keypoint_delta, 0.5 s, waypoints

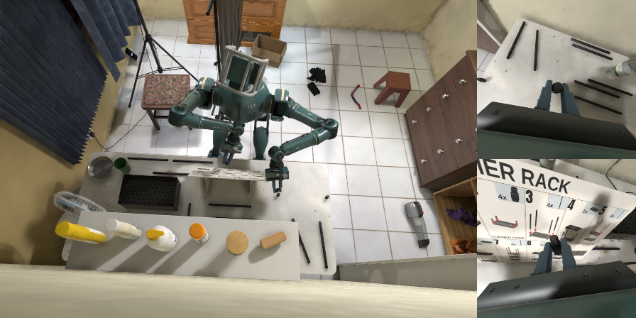R -41 1360 557, -28 78 -56, -90 -41 -13, 18. L 220 1304 383, 11 79 -60, -99 5 -11, 18. Base. Camera 1582, 2 92 39, 100 -2 0

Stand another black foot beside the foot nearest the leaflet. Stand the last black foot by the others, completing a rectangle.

R500500500484493498517508502 L500500500518499502482501498 B467583519
